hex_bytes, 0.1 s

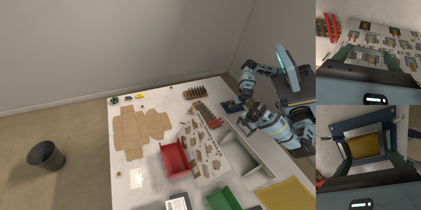R 677 1067 889, -3 99 15, 97 -1 25, 101. L 544 886 539, 0 100 0, 33 0 -94, 95. Base. Camera 1107, -2 75 66, 100 3 0

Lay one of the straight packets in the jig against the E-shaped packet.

800800800800800800000800800800800800800422800800800
